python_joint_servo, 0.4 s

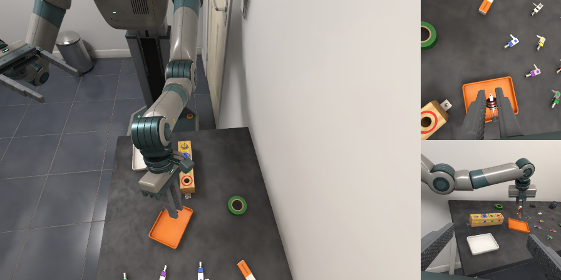R joints 24 30 2 128 -94 82 -26, 543 -153 271, 36 87 -35, 93 -35 8, 128. L joints 61 -3 -8 53 -5 -92 -108, 879 204 102, 37 14 -92, 86 -43 28, 18. Torso joints 746. Camera 1066 270 712, -58 6 -82, 4 100 4
right.servo_j([0.426, 0.527, 0.040, 2.230, -1.633, 1.435, -0.452])
right.gripper.move(0.128)
left.servo_j([1.056, -0.048, -0.142, 0.925, -0.091, -1.608, -1.885])
left.gripper.move(0.018)
torso.move(0.746)

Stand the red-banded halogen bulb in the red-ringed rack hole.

left.servo_j([0.931, -0.038, -0.364, 1.213, -0.326, -1.732, -1.859])
left.gripper.move(0.000)
